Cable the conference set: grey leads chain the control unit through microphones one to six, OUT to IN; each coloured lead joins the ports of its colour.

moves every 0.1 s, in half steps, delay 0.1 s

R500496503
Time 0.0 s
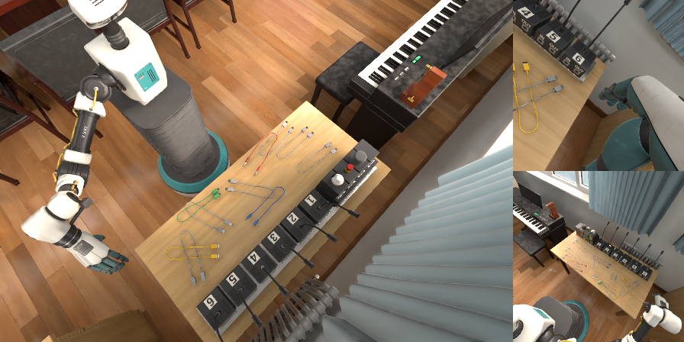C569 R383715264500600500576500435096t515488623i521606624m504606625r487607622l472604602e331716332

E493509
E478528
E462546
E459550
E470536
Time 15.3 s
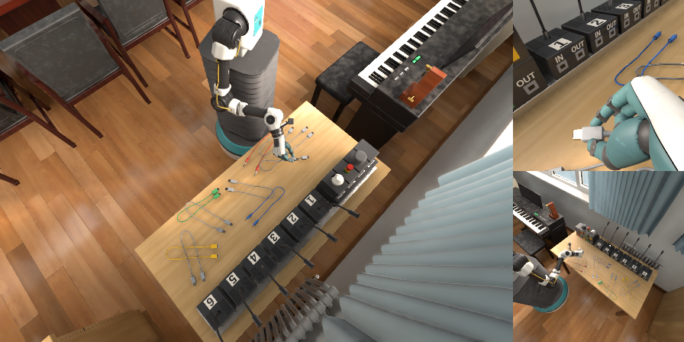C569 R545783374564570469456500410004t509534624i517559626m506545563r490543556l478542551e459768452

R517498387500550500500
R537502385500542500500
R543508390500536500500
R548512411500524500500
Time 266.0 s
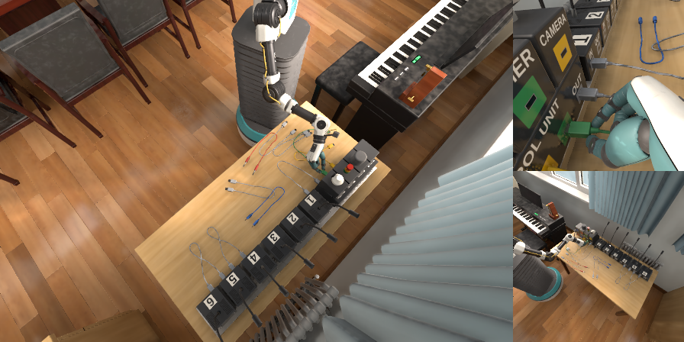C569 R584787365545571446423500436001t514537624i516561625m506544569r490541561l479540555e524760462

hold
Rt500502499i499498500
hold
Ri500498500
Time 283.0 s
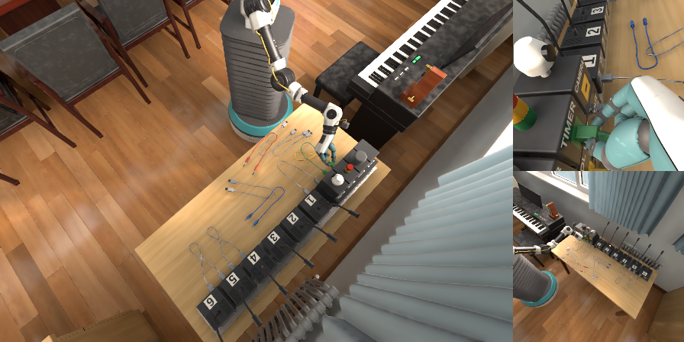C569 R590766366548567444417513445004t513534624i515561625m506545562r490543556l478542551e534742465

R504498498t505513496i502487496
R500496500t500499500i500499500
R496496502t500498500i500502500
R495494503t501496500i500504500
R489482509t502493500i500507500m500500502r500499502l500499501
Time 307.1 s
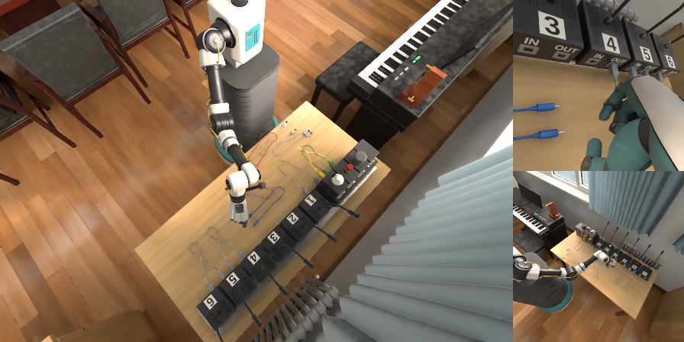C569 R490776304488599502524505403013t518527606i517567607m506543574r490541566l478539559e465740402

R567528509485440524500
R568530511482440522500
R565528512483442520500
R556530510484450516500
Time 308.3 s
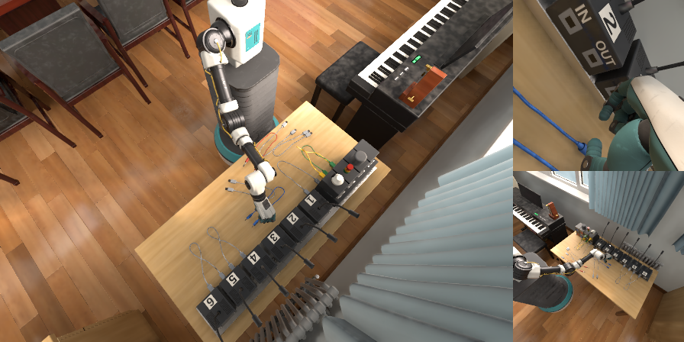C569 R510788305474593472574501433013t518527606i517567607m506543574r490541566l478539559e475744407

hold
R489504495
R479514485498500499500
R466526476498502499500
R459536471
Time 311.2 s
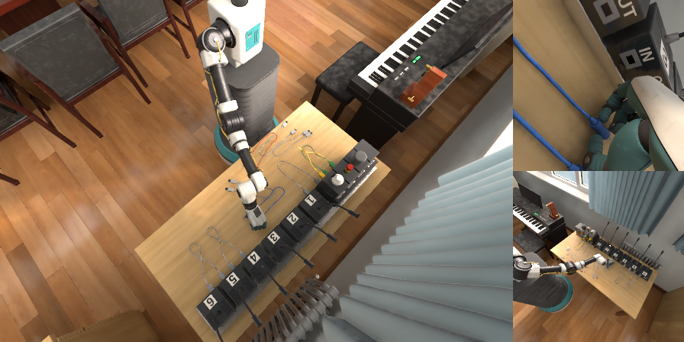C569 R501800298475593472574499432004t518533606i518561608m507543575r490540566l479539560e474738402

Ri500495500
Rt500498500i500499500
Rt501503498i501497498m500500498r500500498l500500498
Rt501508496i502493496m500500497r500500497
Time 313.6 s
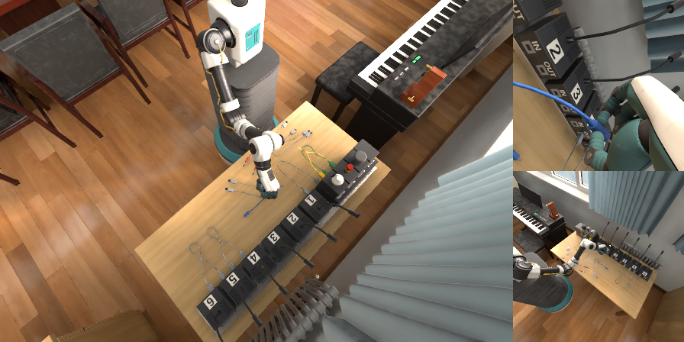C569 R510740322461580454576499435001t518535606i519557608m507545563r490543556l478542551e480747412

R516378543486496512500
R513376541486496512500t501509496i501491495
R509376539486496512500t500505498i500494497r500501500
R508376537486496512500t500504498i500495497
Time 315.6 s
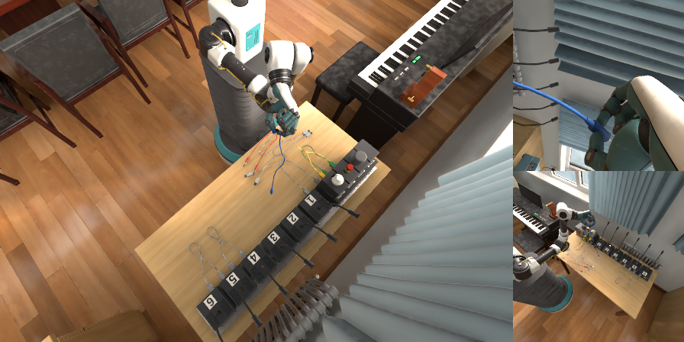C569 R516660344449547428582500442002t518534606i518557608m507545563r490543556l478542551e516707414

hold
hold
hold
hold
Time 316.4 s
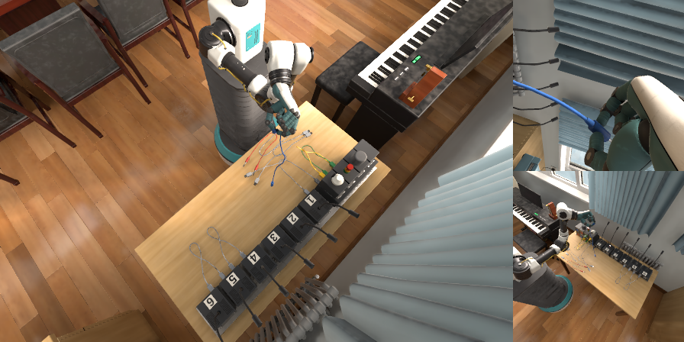C569 R516660344449547428582500442002t518534606i518557608m507545563r490543556l478542551e516708414

hold
hold
hold
hold
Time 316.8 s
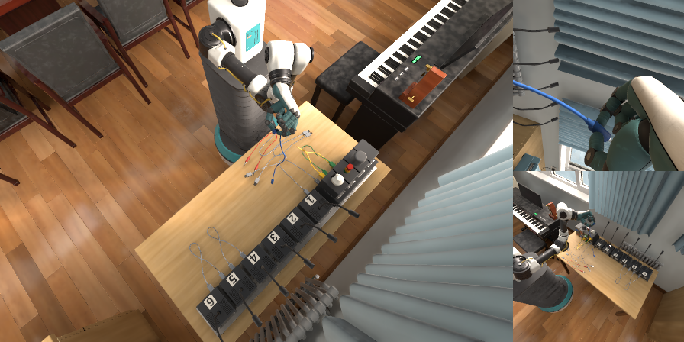C569 R516660344449547428582500442002t518534606i518557608m507545563r490543556l478542551e516708414

hold
hold
hold
hold
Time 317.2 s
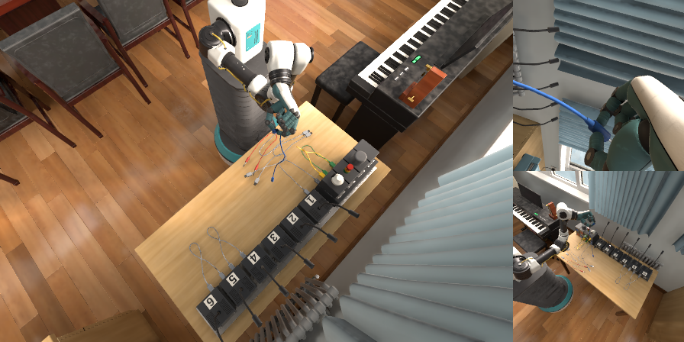C569 R516660344449547428582500442002t518534606i518557608m507545563r490543556l478542551e516708414

hold
hold
R501496506
hold
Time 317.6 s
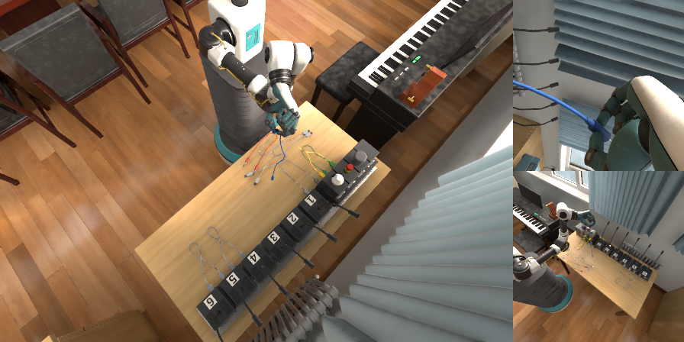C569 R516660344449547428582500442002t518534606i518557608m507545563r490543556l478542551e516708414

hold
hold
hold
hold
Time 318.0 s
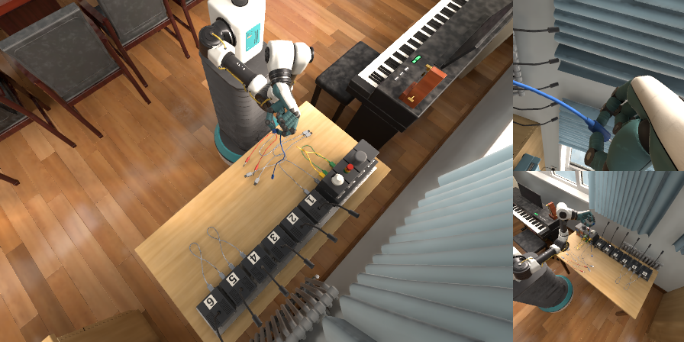C569 R516660344449547428582500442002t518534606i518557608m507545563r490543556l478542551e516708414

hold
hold
hold
hold
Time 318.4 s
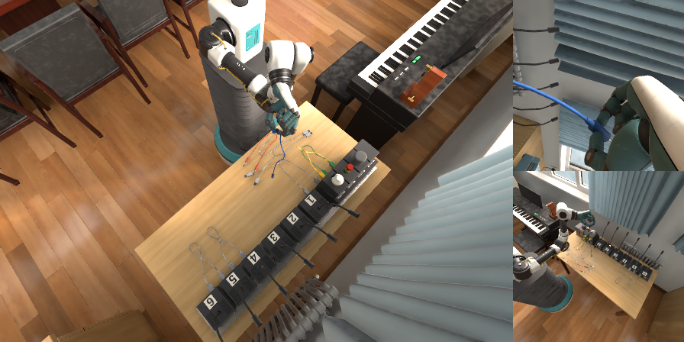C569 R516660344449547428582500442002t518534606i518557608m507545563r490543556l478542551e516708414

hold
hold
hold
hold
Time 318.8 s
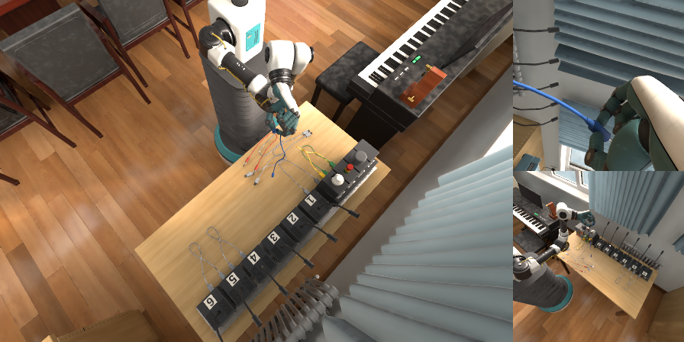C569 R516660344449547428582500442002t518534606i518557608m507545563r490543556l478542551e516708414

hold
hold
hold
hold
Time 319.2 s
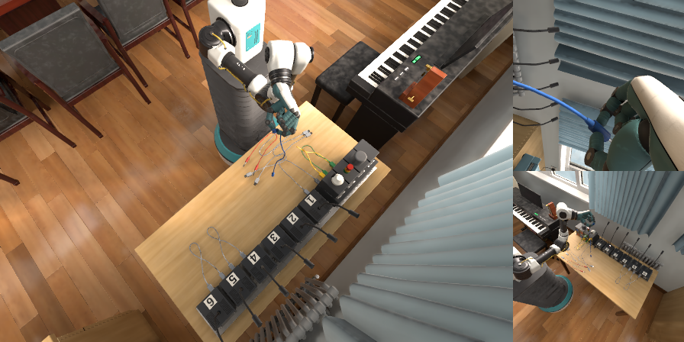C569 R516660344449547428582500442002t518534606i518557608m507545563r490543556l478542551e516708414

hold
hold
hold
hold
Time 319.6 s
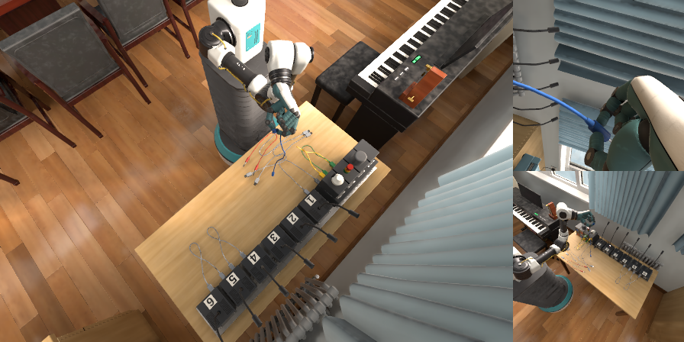C569 R516660344449547428582500442002t518534606i518557608m507545563r490543556l478542551e516708414

hold
hold
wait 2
B499502502
B497508507
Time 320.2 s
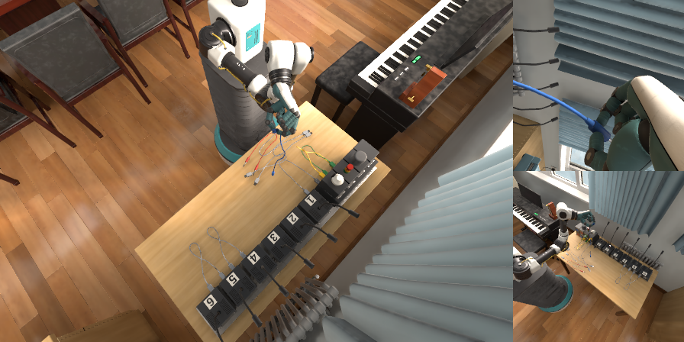C569 R516660344449547428582500442002t518534606i518557608m507545563r490543556l478542551e516708414

B493518516
B488529525
R507492515499500502500 B484538533
B482545540
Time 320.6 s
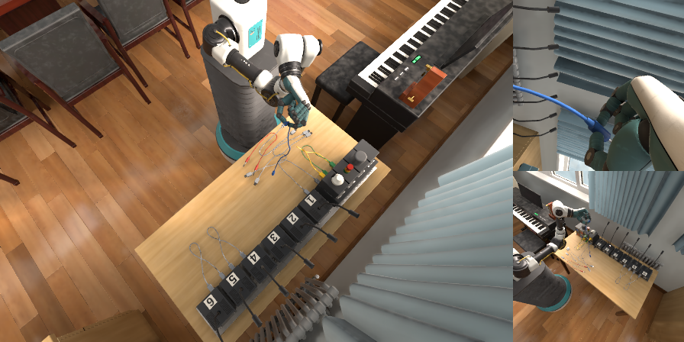C569 R531661357454547425585500448002t518534606i518557608m507545563r490543556l478542551e527707428

B480549544
B478552547
B477552547
B478550545
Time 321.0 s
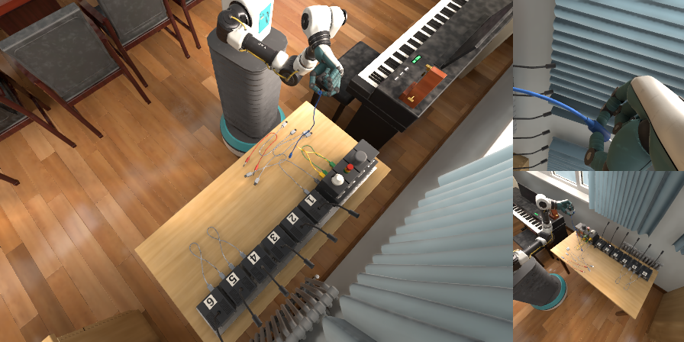C569 R558660386464547419591500459002t518534606i518557608m507545563r490543556l478542551e545707454

B480547542
B483541537
B486533531
B490524522
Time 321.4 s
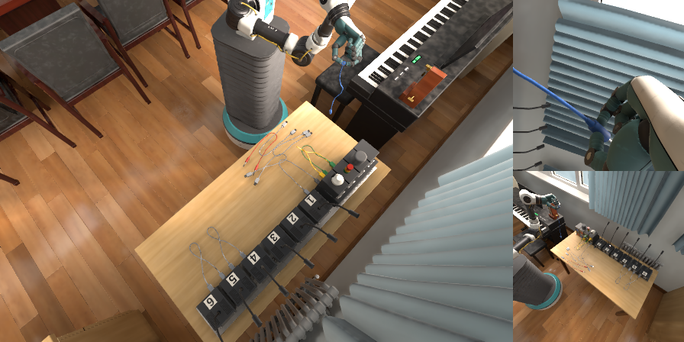C569 R578660413473547416595500469002t518534606i518557608m507545563r490543556l478542551e556708478

B494514512
hold
hold
hold
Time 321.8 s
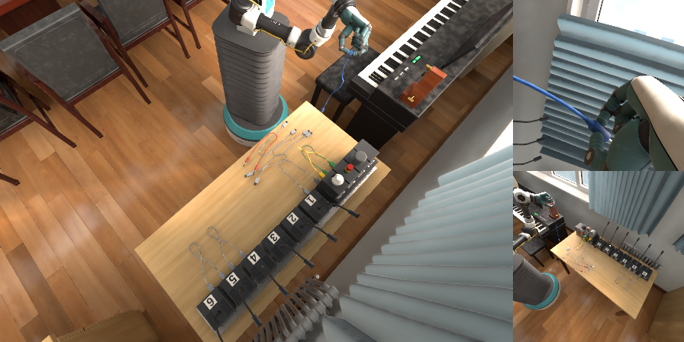C569 R581660418475547415596500471002t518534606i518557608m507545563r490543556l478542551e558708483

hold
hold
hold
hold
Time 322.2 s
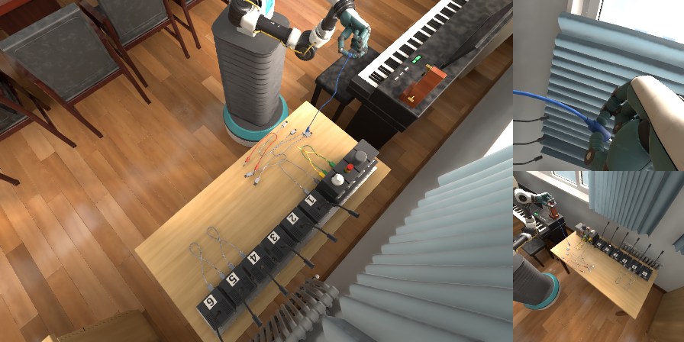C569 R581660418475547415596500471002t518534606i518557608m507545563r490543556l478542551e558707484

hold
hold
hold
R499496506
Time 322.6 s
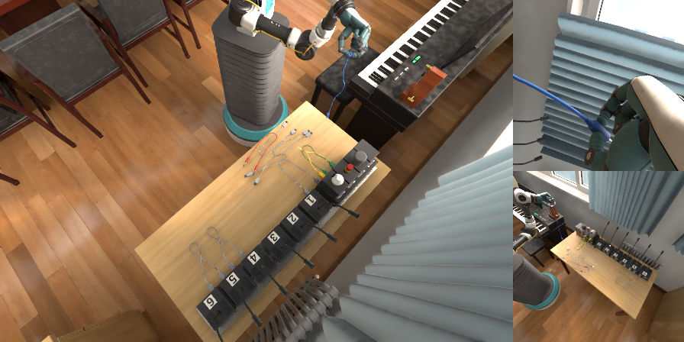C569 R581660418475547415596500471002t518534606i518557608m507545563r490543556l478542551e558708484

hold
hold
hold
hold
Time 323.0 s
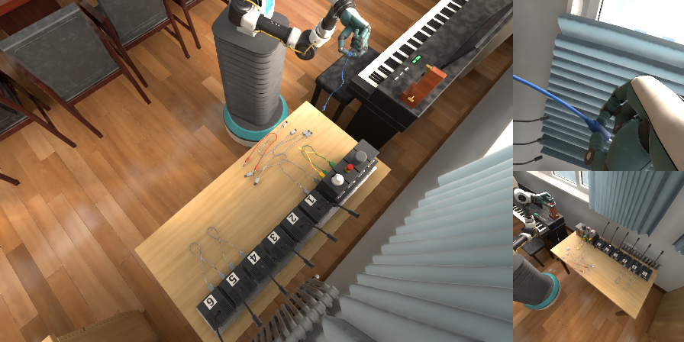C569 R581660418475547415596500471002t518534606i518557608m507545563r490543556l478542551e558708484

hold
hold
hold
hold
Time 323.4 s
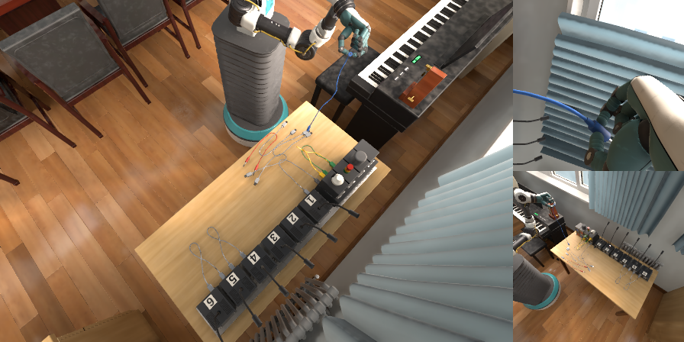C569 R581660418475547415596500471002t518534606i518557608m507545563r490543556l478542551e558708484

hold
hold
hold
hold
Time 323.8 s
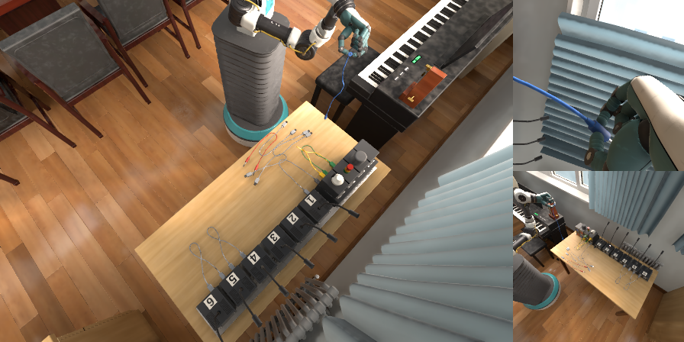C569 R581660418475547415596500471002t518534606i518557608m507545563r490543556l478542551e558708484

hold
Rt500504499i501494497
hold
hold
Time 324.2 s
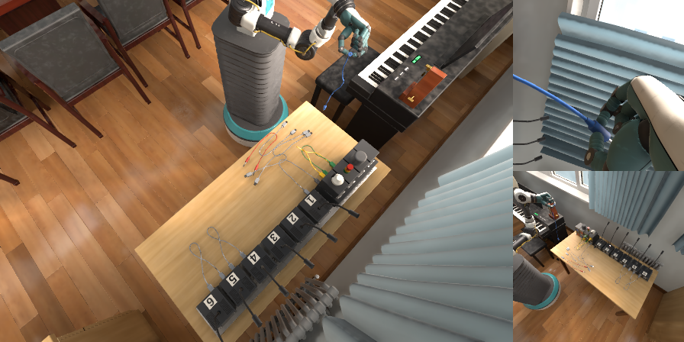C569 R581660418475547415596500471002t518534607i518557608m507545563r490543556l478542551e558708484

hold
hold
hold
hold
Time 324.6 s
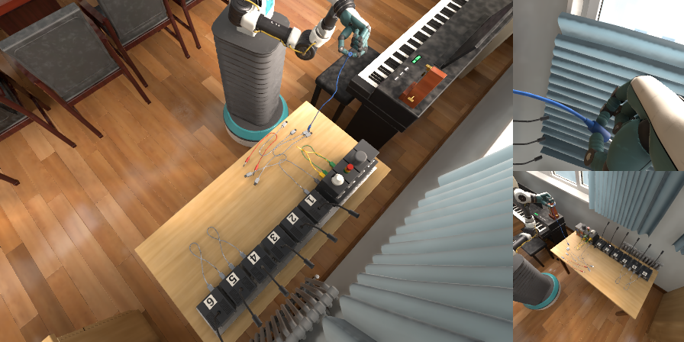C569 R581660418475547415596500471002t518534607i518557608m507545563r490543556l478542551e558708484

hold
hold
hold
hold
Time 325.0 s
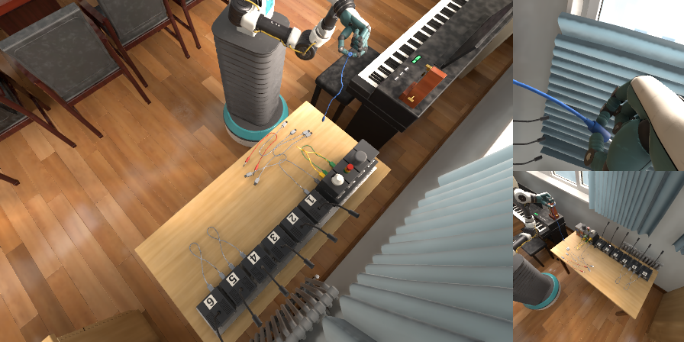C569 R581660418475547415596500471002t518534607i518557608m507545563r490543556l478542551e558708484

hold
hold
hold
hold
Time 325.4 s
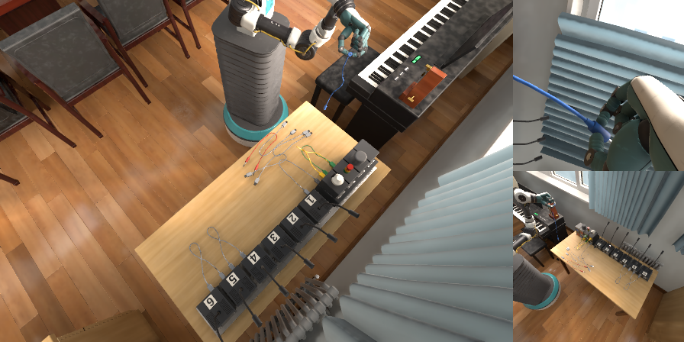C569 R581660418475547415596500471002t518534607i518557608m507545563r490543556l478542551e558708484

hold
hold
hold
hold
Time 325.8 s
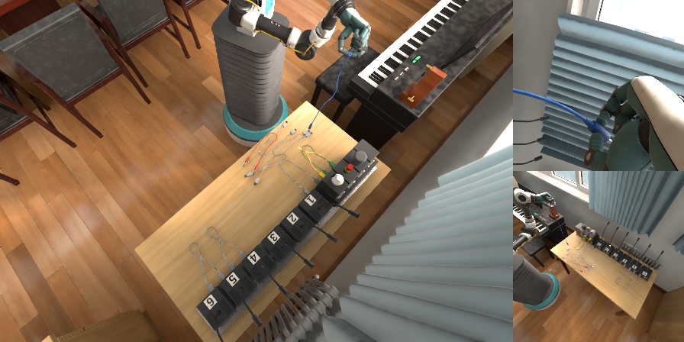C569 R581660418475547415596500471002t518534607i518557608m507545563r490543556l478542551e558708484

hold
hold
hold
hold
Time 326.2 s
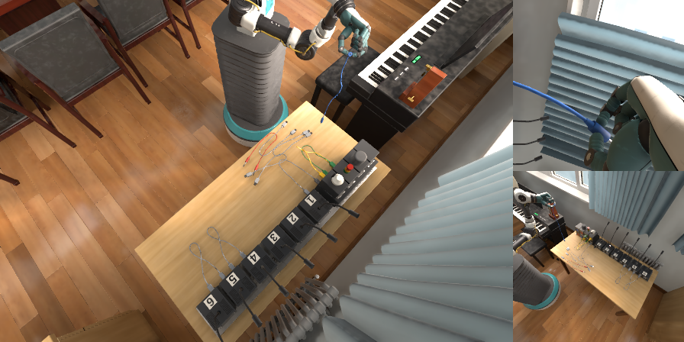C569 R581660418475547415596500471002t518534607i518557608m507545563r490543556l478542551e558708484

hold
hold
hold
hold
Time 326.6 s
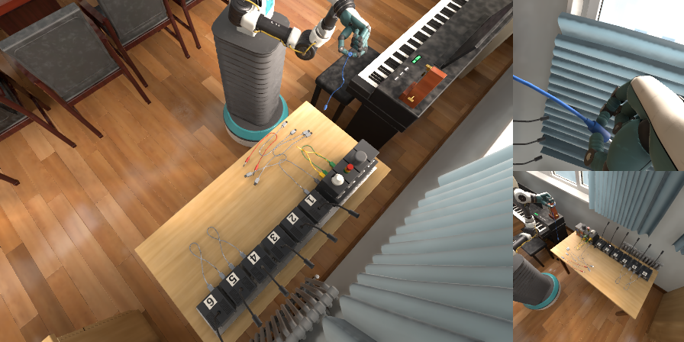C569 R581660418475547415596500471002t518534607i518557608m507545563r490543556l478542551e558708484

hold
hold
hold
hold
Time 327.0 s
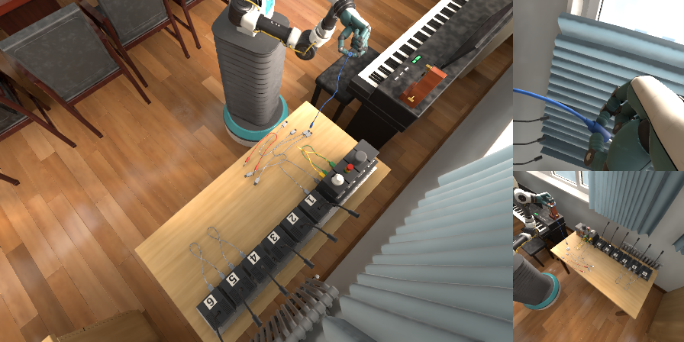C569 R581660418475547415596500471002t518534607i518557608m507545563r490543556l478542551e558708484

hold
hold
hold
hold
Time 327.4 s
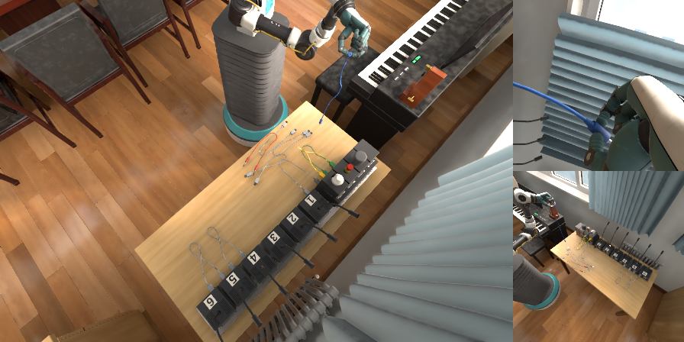C569 R581660418475547415596500471002t518534607i518557608m507545563r490543556l478542551e558708484

hold
hold
hold
hold
